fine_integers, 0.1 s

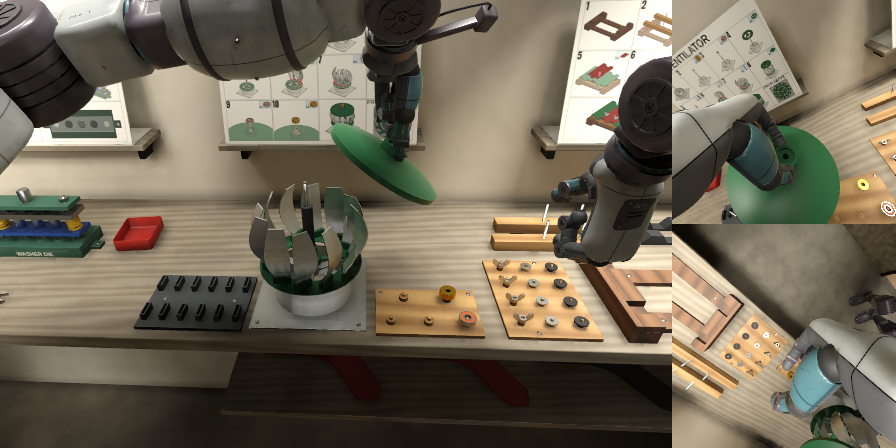R 792 -333 236, 75 44 -49, -44 -21 -87, 25, tips 21 26 153, 22 89 155, 9 54 92. L 815 -76 306, 0 -3 -100, -87 -49 1, 21, tips 22 -30 153, 22 -87 155, 9 -56 79. Base. Camera 196 -264 574, 75 36 -55, 41 -91 -3
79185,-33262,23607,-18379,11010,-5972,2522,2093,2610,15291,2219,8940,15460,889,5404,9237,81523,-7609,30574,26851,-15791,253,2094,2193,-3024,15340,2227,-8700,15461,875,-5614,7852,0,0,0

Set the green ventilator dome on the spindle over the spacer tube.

78701,-32696,22425,-19315,9157,-6320,2530,2098,2673,15291,2164,8906,15455,886,5422,9221,80102,-3920,30375,27362,-16086,-603,589,2412,-5141,14825,2546,-6593,14952,878,-5617,7844,7,-1,2
